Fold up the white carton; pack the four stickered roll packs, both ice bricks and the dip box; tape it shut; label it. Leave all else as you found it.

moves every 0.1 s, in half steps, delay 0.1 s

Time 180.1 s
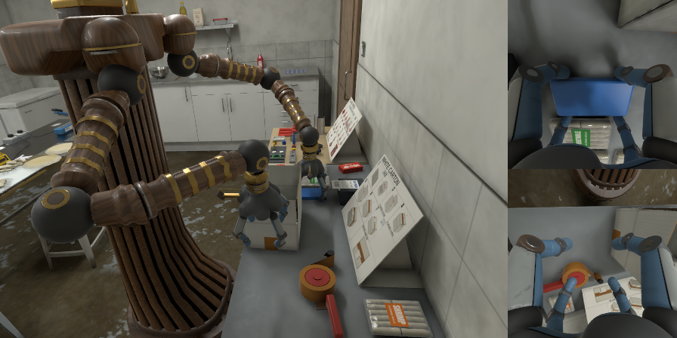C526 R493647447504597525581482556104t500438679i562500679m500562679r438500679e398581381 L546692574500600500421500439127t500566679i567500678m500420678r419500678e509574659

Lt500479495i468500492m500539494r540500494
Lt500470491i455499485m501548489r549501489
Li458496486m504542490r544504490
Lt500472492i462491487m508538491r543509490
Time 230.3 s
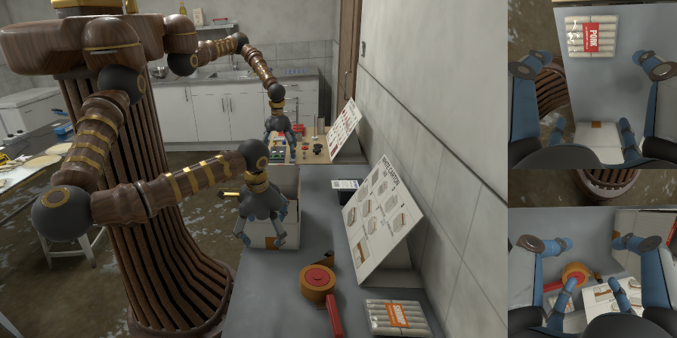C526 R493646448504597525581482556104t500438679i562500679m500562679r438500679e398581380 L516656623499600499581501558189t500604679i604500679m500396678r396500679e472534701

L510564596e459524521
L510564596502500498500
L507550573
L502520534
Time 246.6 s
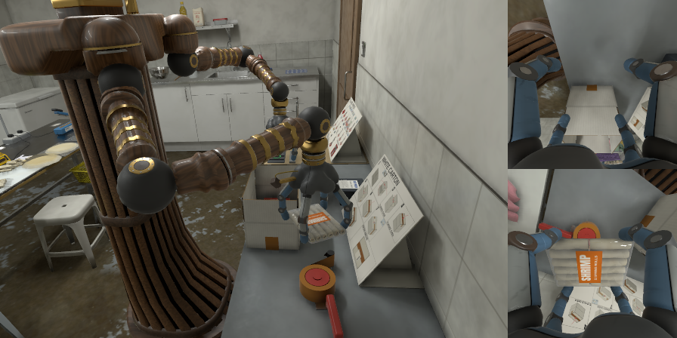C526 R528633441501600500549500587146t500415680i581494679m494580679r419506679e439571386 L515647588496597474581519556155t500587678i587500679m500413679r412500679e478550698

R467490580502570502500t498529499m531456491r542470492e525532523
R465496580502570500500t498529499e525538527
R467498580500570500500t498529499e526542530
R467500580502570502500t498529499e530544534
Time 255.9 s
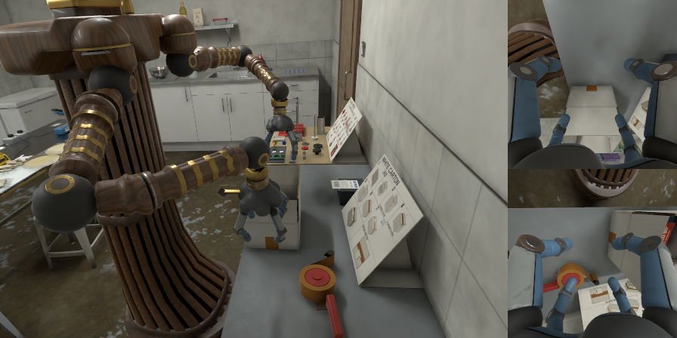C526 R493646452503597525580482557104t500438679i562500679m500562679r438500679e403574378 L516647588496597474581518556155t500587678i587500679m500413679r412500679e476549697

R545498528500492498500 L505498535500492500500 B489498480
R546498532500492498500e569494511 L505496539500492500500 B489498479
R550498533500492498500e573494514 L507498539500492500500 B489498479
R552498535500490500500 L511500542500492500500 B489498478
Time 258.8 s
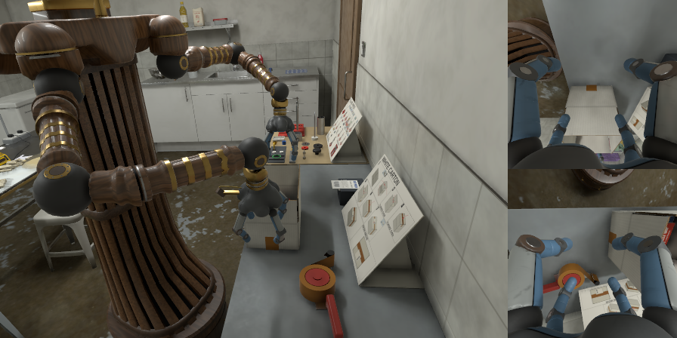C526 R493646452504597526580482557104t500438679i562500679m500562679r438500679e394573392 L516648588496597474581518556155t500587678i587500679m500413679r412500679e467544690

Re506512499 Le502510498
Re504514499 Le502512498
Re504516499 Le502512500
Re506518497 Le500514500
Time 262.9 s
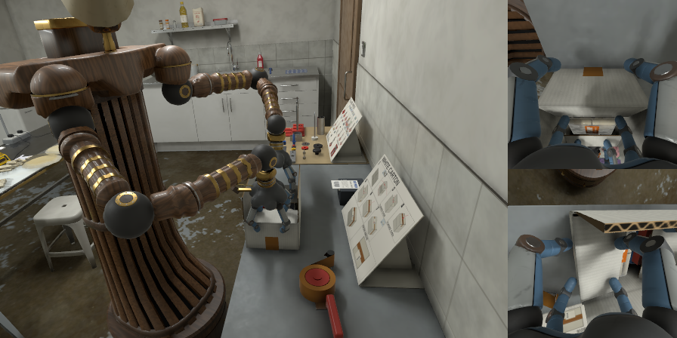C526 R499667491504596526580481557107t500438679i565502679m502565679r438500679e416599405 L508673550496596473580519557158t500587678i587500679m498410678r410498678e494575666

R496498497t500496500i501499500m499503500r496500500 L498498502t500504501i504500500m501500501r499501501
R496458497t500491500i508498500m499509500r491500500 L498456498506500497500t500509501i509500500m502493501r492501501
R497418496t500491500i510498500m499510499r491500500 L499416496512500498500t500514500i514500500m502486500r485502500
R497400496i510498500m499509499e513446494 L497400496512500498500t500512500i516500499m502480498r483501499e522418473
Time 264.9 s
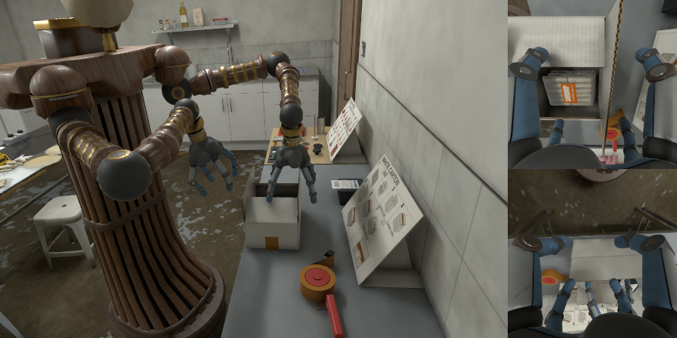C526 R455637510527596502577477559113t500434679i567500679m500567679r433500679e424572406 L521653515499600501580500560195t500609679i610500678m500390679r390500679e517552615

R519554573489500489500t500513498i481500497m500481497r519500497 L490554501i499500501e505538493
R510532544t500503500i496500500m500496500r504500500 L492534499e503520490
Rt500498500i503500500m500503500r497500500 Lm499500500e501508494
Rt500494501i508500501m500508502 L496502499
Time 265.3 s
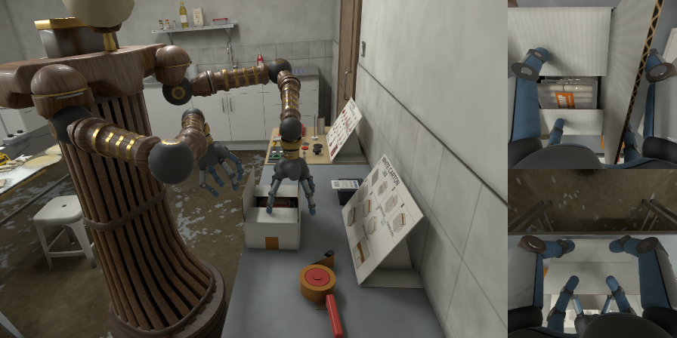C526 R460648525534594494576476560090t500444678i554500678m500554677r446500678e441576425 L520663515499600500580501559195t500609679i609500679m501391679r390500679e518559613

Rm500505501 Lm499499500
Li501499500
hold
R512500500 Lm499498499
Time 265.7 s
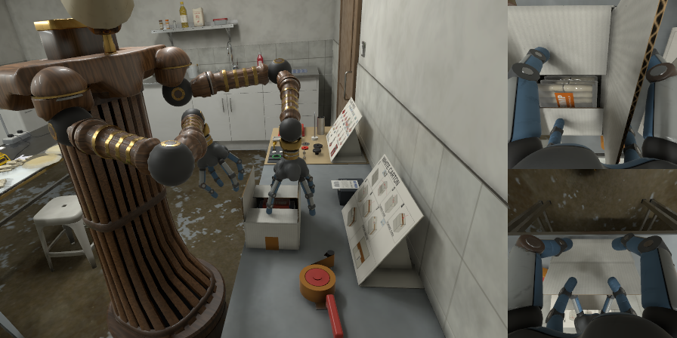C526 R460648524534594495576476560104t500438679i562500679m500562679r438500678e440577424 L520664515499600500581501559195t500609679i609501679m500391679r390500679e518559614

R535500493
R550500490
R552502491 Li502499499
R548508490e495500495
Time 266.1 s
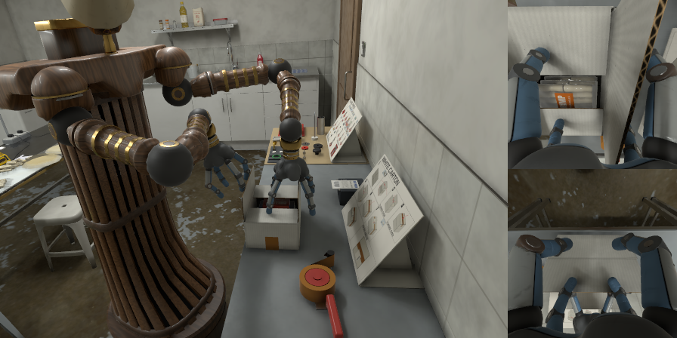C526 R467648523533594495576476560104t500438679i562500679m500562679r438500678e440577424 L520664515499600500580501559195t500609679i609500679m500391679r390500679e518559614

R545516492e496504497
R537518493r498502501e496510497 L498476500m499498500
R527518493m498503500e496510497 L504434499
R517514494r497503501e497504496 L508402499
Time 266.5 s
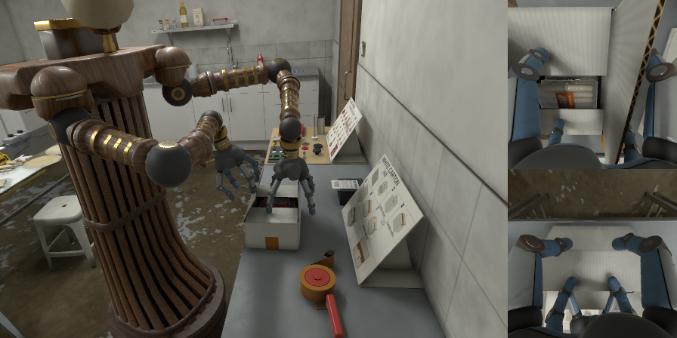C526 R476651522534594495576476560102t500438679i562500679m502560678r440498678e439577423 L520662515499600500580501559195t500609679i610500679m500390679r390500679e518558614

R513514496m497504501e498506500 L508394499i500501500m500501500
R513514496m496504501r496504501e496512497 L519400496501500504500t500494500i494501500m501507500r506500500
R515516496r495504502e496514497 L537414493503500510500t500488500i488501500m501513500r512500500
R517522496m496504501e498512500 L558442489503500521500t500489500i488500500m501512500r512500500
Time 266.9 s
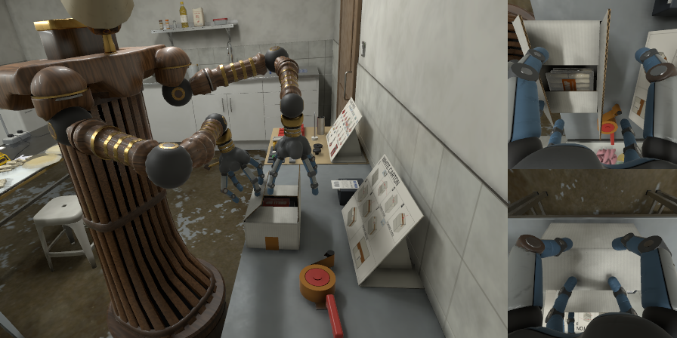C526 R480653521534594495576476561103t500438679i562500679m502561678r440499678e439578423 L523640515499600500580501560195t500608679i609500679m499391679r392500679e516546616

R517526496m496504501 L576478488504500529500t500492500i489500500m500511500r511500500
R515528496m497504501r495504501 L582506487506500531500t500495500i489500500m500511500r512500500
R513530496 L576524486506500531500t500496500i488500500m500511500r512500500e518560424
R508530497m499503500 L564536488505500527500t500494500i489500500m500511500r512500500e515556419
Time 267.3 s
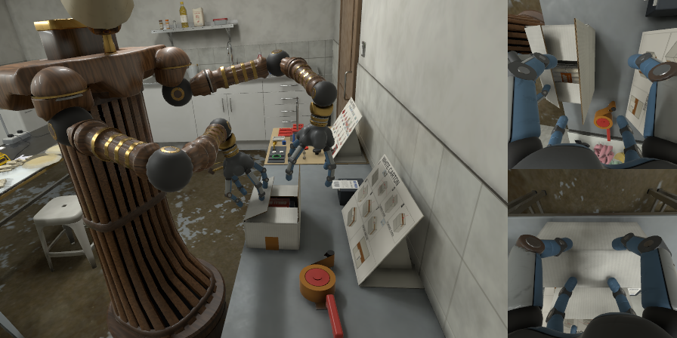C526 R483658521534594495576476560105t500438679i562500679m498563679r439500679e439581423 L539633513480598503579515560168t500595679i593500679m500407679r408500679e518551608

R504530497m500502500 L533562494502500514500t500493500i488500500m500512500r510500500e509558449
R500528498m501501500r496501500 L498584502501500504500t500492500i495500500m500505500r505500500e505558480
R498518500m502498500 L467558506t500491500i495500500m500505500r504500500e501534506
Rr497499500 L451518508t500491500e499506520
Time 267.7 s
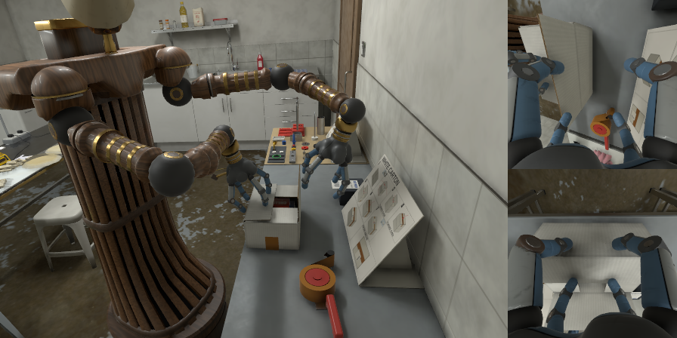C526 R485665520534594495576476560107t500438679i562500679m498565679r437502679e439584424 L547647511465594505576525560147t500586679i580500679m500420679r421500679e520563598

R496504499m503498500 L446504509t500496501i487500500m500513500r513500500e499500522
Rm503498500r501498500 L447510507t500485500i471499497m501529497r529500497e500508516
Rm504497500r502498500 L453518506t500473497i460498492m502540492r541500492e498510514
Rr502497500 L455526506t500502499i514497500m503486500r488500500e501514510
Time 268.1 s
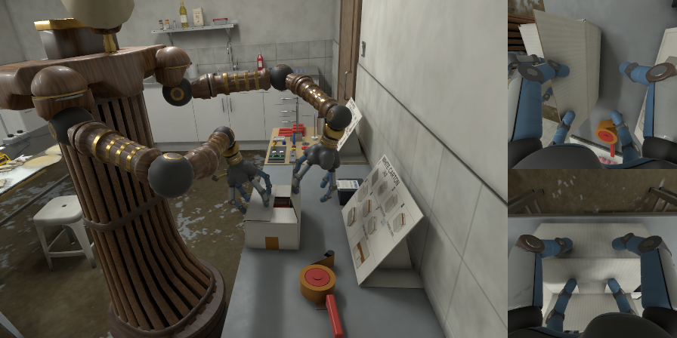C526 R486665520535594495576475560106t500438679i562500679m498564679r435502679e439584424 L536650513466594505576524560121t500576680i564502678m498435678r434500679e520564604

Rm504497500r503497500 L457530504i533497503m503467503e499520508
L461532503i543498503m503457503e501518506
Rr502499500 L465538504i532497499m503469499
Rr503499500 L475536503t500501500i521498498m502480498
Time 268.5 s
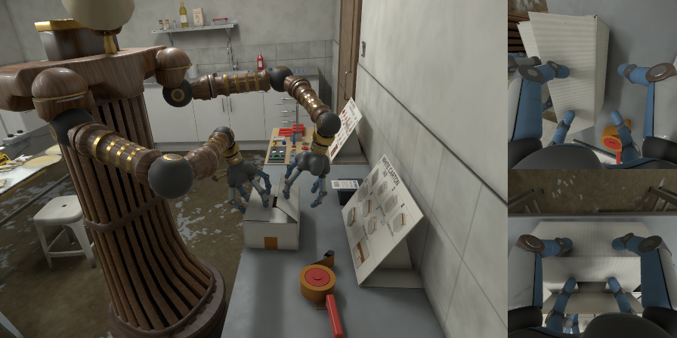C526 R485665520535594495576475560104t500438679i562500679m500562679r436500679e439585424 L528656514466594505576524560132t500576679i575501679m500425679r426500679e520566607

L479540503i512498499m501490499
Rm502499500 L488532500i504500500m500498500
Rr503499500 L492528499i497500501m500503501
Rm501500501 L494516499498500498500t500499500i499501501m499501501r503500500
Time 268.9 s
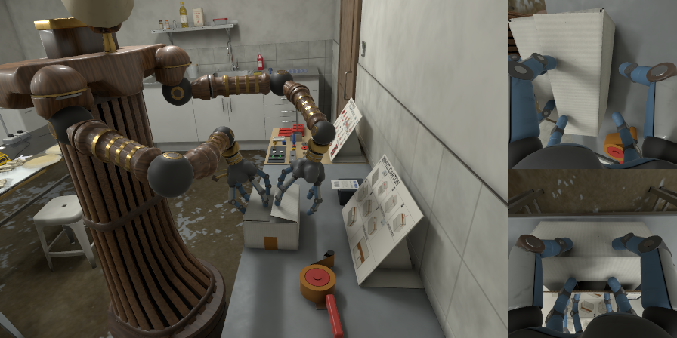C526 R486665520535594495576475560104t500438679i562500679m501562679r436500679e439584424 L525663515466594505576525560150t500577679i594498677m501407677r423500679e519571608

Rr504499500e500506500 L496472499493500495500t500493500i489501501m499511501r509500500e498480518
L498428502485498490500t500494500i485501501m499515501r512500500e495458542
Re500502500 L496410512479496489500i485500501m499514501r512500500e487458569
L493416519477496491500i486500501m499513500r512500500e482464578
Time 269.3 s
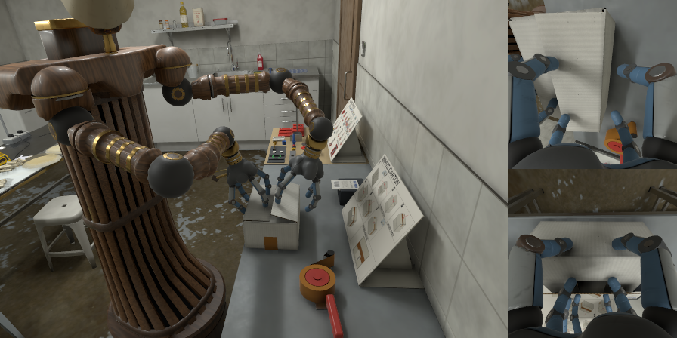C526 R486665520535594495576475560104t500438679i562500679m501562679r437500679e439584424 L524658515469595500577525559136t500572679i587500678m501417678r430500679e519567613

Rr504500500 L494450513485496494500t500499500i487500500m500512500r511500500e488484549
Rm501501500 L497482504t500497500i488500500m500512500r505500500
Rr505500500 Lt500491500i488500500m500512500r504500500
Lt500488500i488500500m500512500
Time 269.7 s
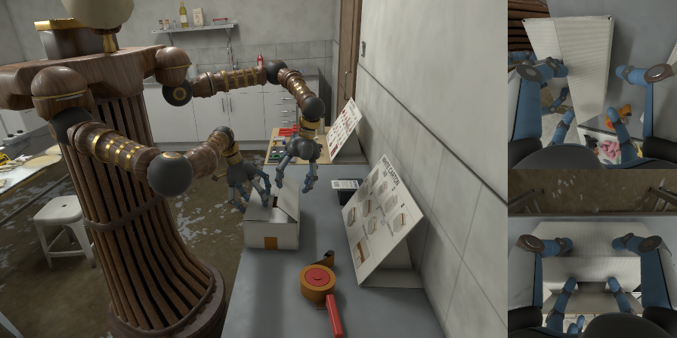C526 R485665521535594495576475560104t500438679i562500679m500562679r437500679e439584424 L524646517474596489577528558119t500570679i570500678m500432679r443500679e516561624

Lt500488500i488500500m500505500
Lt500495500i495500500m500505500
Rr503499500 L496498499t500496500i496500500m500504500
Rm500501501 L496498497t500495499i493500499m500509499r509500499
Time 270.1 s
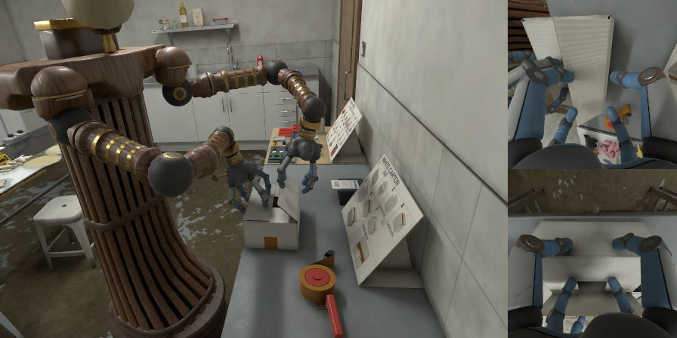C526 R485665520535594495576475560105t500438679i562500679m501562679r438500679e439584424 L524646517473596489576528558096t500557679i557500679m500442679r444500679e516562625

Lt500488497i483500496m500517496r518500496
Lt500500501i500500501m500500501r499500500
Lt500504501m500494501
Rm500501500 Li509500502
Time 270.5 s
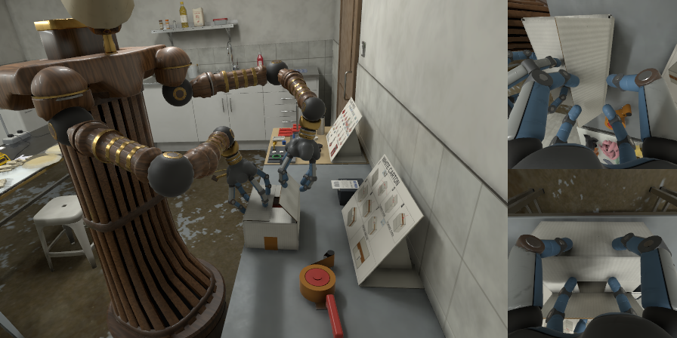C526 R485665520535594495576475561104t500438679i562500679m501562679r438500679e439584424 L524646517473596489576528558076t500549677i546500677m500454677r456500677e516562624

Li507500501
Rm499501500 L495498507498500498500
L483494538487498494500i505499501
L473490571475496489500e453504627
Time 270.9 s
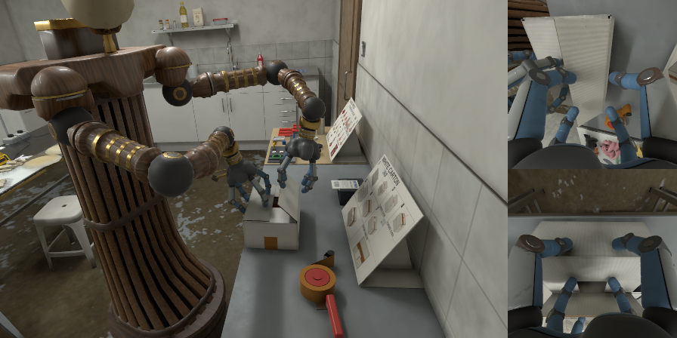C526 R486665520535594495576475561105t500438679i562500679m501562679r438500679e439584424 L523646518474596489577528558090t500555679i554500679m500445678r446500678e516562625

Rr502499500 L468496587470496486500i504499501e437504641
L466504586471496488500e425518641
Re497504496 L467506582471496488500e414532634
L468508578473496488500i499501499e405516625
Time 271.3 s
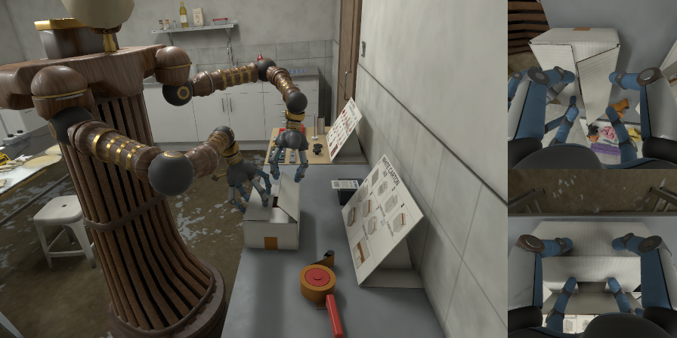C526 R486665521535594495576475561105t500438679i562500679m499563679r438499679e439584424 L518646534484594469578532554091t500555679i557499679m500445678r446500678e502563655

Rm501500500 L469524567477496491500i497501499e415506598
Rr503500500 L467552548483496494500e432534572
Rm501499500 L471568524488498496500e459556537
Rt500501500i499500500 L477572503e489554509
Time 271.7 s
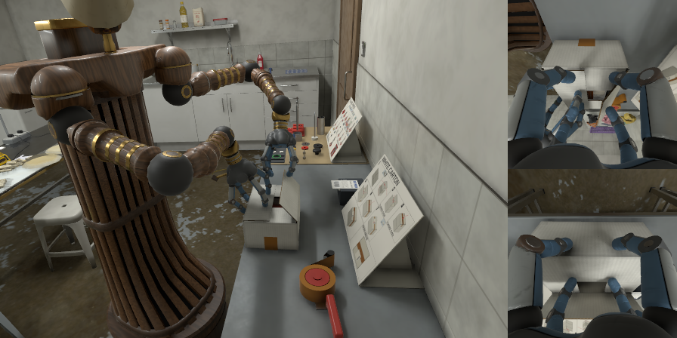C526 R485665521535594495576475561106t500438679i562500679m499563679r438500679e439584424 L511652548492587452579535550091t500555679i555500679m500445678r445500679e483567678

R483478490505508505500t500507500i494500500m501493500r507499500 L483564492
R467442475509520509500t500512500i488500500m501488500r512500500 L487554490
R467426457511526511500t500512500i488500500m500488500r512499500 L491532493
R478432441511528511500t500512500i488500500m500488500r512500500 L493516495m501500501r501501501
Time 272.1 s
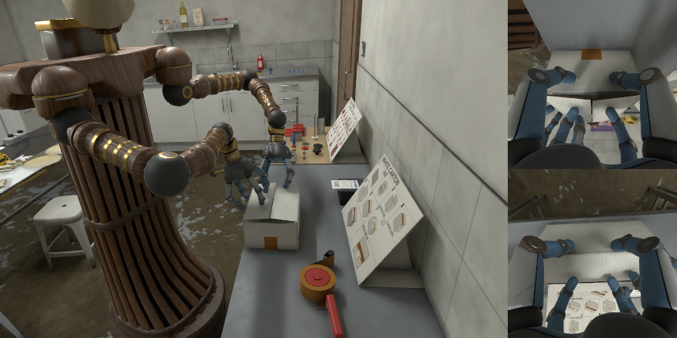C526 R482659518532595495581476554093t500444679i556500679m500558679r444500679e437582420 L508666548493586449579536549090t500555679i555500679m499445678r445499678e481578679

R498454423509528511500t500512500i488500500m500488500r512500500e453486445
R524482412509528511500t500512500i488500500m500488500r512500500e452496451 Lr502500502
R536498408509528511500t500505500i490500500m500488500r511500500e453506458 Lm503499502
R538504408507528511500t500505500i495500500m500495500r505500500e460504465 Lm503498502
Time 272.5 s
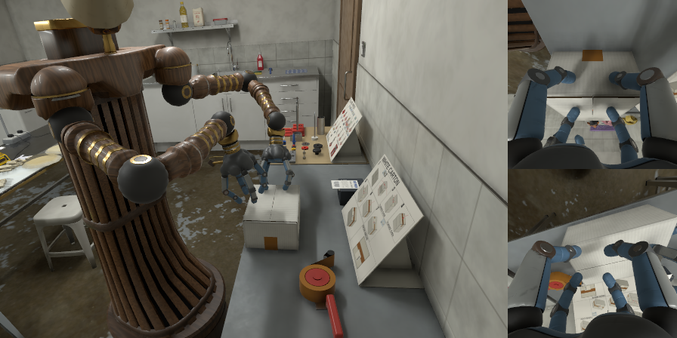C526 R482649502523597497592480534063t500460679i541500679m500543679r458500679e426580409 L507667548493585448579537549089t500555679i555500679m498446678r444501678e480579679

R540504408507528511500t500501500i499500500r501500500e465504471 Lm503498502
R540504408505528511500t500508497i491500496m500491496r508500496e473504478 Lm503498502
R540504408505528511500t500501499i498500499m500498499r502500499e474506480
R540504408505528509500t500505498i492500497m500492497r508500497e481506487
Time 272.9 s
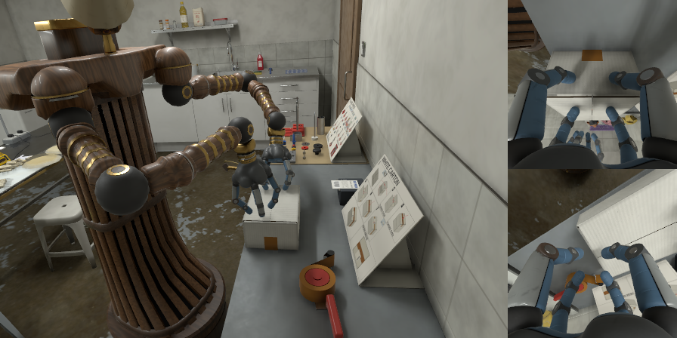C526 R491650482513599498598487512050t500465678i535500678m500536678r465500678e418581401 L507666548493585448579537549089t500555679i555500679m499446678r445500679e480579680

R538504408503530508500t500508497i488500495m500488495r512500495e489502492 Lm504497502r502500501
R538506410503530510500t500510496i486500494m500485494r515500494e496500497
R540506408501528510500t500495503i507500504m500507504r493500504
R538504408501528508500m500512506 Lm504496502
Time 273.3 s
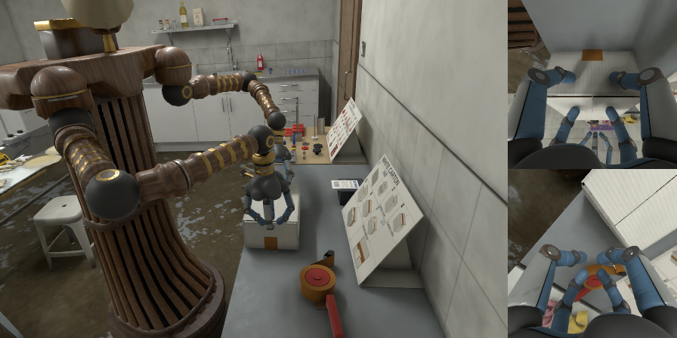C526 R500652462504600500599496489028t500474675i522500673m500523673r478500673e414582399 L507666548492585448579537549089t500555679i555500679m499447678r445499680e480579679

R538504410499528504500 Lr502501500
R538504410500528500500e502496500 Lm504495502
R540508410498528500500t500499500e504492503
R542510413498528498500i501500500 Lr502502499
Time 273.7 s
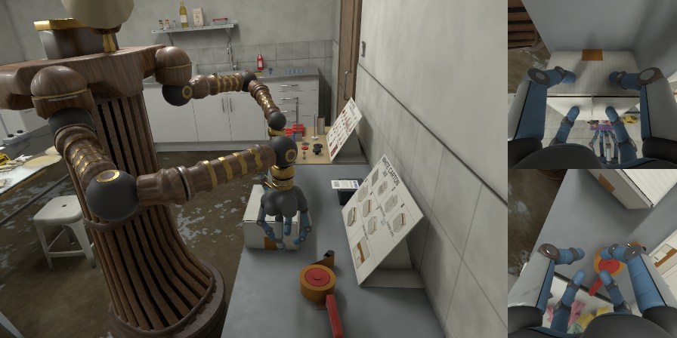C526 R510653442499600501595501468048t500466679i534500679m500534679r466500679e414582399 L507666548492585448579537549089t500555679i555500679m499446678r445499679e480579679

R547518417498528498500
R553526422498528498500
R557534431498528498500e544510536 Lm505495503r503502500
R559538435496528497500e553510545
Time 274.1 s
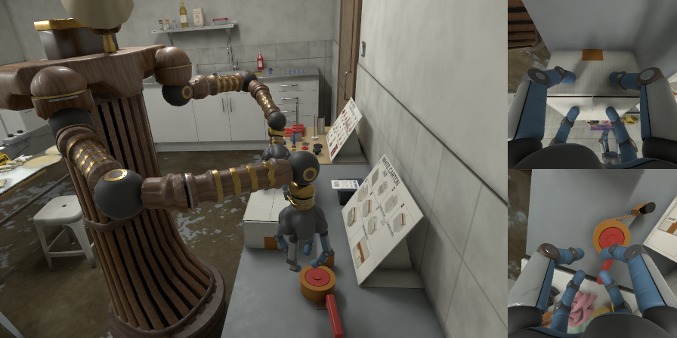C526 R521657423499600501585501448049t500465679i535500679m500534679r466500679e418584402 L507666547492585448579537549090t500555679i555500679m499446678r445499679e480579679

R558540443496526497500e557514554
R555540449496524497500e562514563 Lm505494502
R544532459496520497500e553510559
R521516481
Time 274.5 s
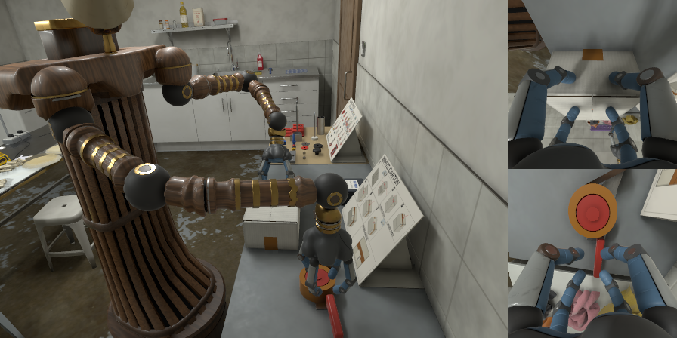C526 R534666410499600501573502431049t500465679i535500679m500534679r466500679e430586414 L507666547492585448579538549090t500555679i555500679m499446679r445499679e480579679

Lm506495502r503503500
hold
hold
R498536500
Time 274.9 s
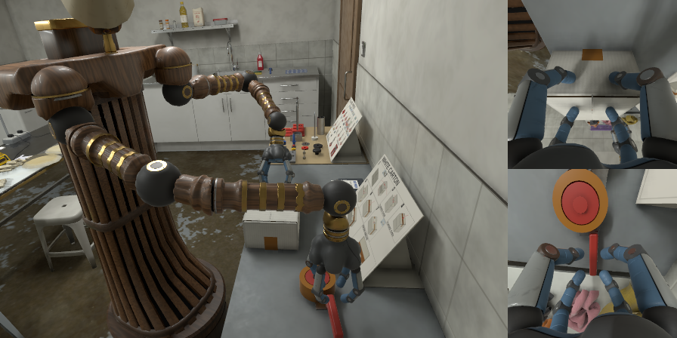C526 R537668407499600500570500428049t500465679i535500679m500534679r466500679e433586417 L507666547492585448579537549091t500555679i555500679m500445679r445500679e480579679

R496572499500502500500
R496578501
R496564499 Lr504503500
R496552499
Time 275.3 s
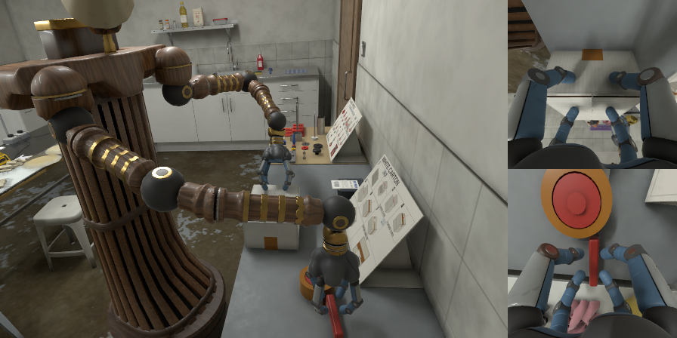C526 R537681407499600500569501428049t500465679i535500679m500534679r466500679e434593421 L507666547492585448579537549091t500555679i555500679m500444679r445500679e480579679

R496540499t500503500i497500500m500497500r503500500 Lm506497501
R496522499t500505500i495500500m500495500r505500500
Rt500505500i495500500m500495500r505500500 Lr504503501
Rt500505500i501500500m500501500r506500500
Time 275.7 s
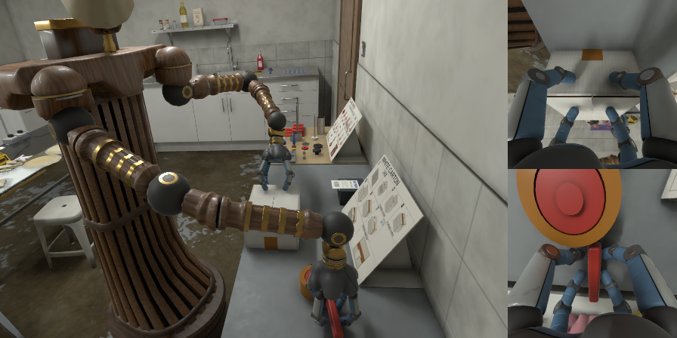C526 R536690407499600500569501428045t500468679i533500679m500532679r468500679e436597424 L507666547492585448579537549091t500555679i555500679m500444679r445500679e480579679

Rt500505500r506500500
Rt500505500r506500500 Lr503504500
Rt500505500r506500500 Lm506498501
Rt500505500r501500500
